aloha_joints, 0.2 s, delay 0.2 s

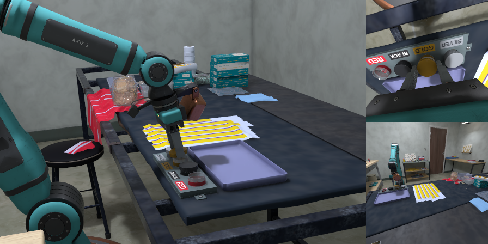R joints 10 -27 142 1 54 -6, 386 -53 58, 19 -2 -98, 8 100 0, 46. Camera -7 -1170 464, 33 90 -27, 93 -36 -5
[0.173, -0.473, 2.483, 0.019, 0.935, -0.101, 0.42]

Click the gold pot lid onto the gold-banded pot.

[0.173, -0.469, 2.491, 0.019, 0.923, -0.101, 0.33]
